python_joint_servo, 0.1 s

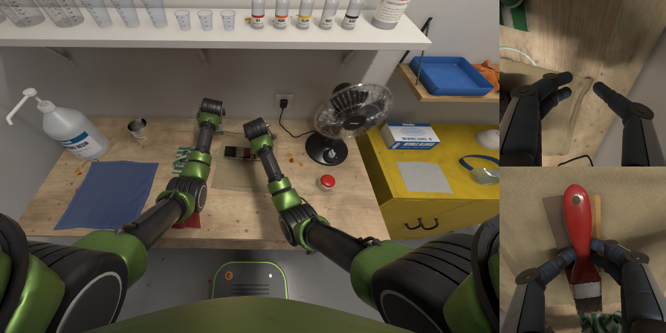R joints -22 24 84 -17 -72 -154, 641 -25 948, 0 0 -100, -100 7 0, 17, tips 0 -17 145, 12 17 147, -12 17 146. L joints -7 36 65 -12 -55 -163, 774 153 964, 14 0 -99, 98 11 14, 28, tips 0 23 146, 12 -22 147, -12 -22 146. Torso joints 686. Base. Head 0 58. Camera 105 1 1677, 53 0 -85, 0 -100 0
right.servo_j([-0.390, 0.422, 1.468, -0.302, -1.250, -2.682])
right.gripper.move(0.017)
right.move_thumb(0.000, -0.017, 0.145)
right.move_index(0.012, 0.017, 0.147)
right.move_middle(-0.012, 0.017, 0.146)
left.servo_j([-0.129, 0.629, 1.139, -0.210, -0.952, -2.849])
left.gripper.move(0.028)
left.move_thumb(0.000, 0.023, 0.146)
left.move_index(0.012, -0.022, 0.147)
left.move_middle(-0.012, -0.022, 0.146)
torso.move(0.686)
base.move(0.000, 0.000, 0.000)
head.move(0.001, 1.013)

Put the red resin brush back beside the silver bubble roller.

right.servo_j([-0.386, 0.424, 1.453, -0.297, -1.246, -2.684])
right.gripper.move(0.002)
right.move_thumb(0.000, 0.004, 0.135)
right.move_index(0.012, -0.002, 0.139)
right.move_middle(-0.012, 0.000, 0.140)
left.move_middle(-0.012, -0.023, 0.146)
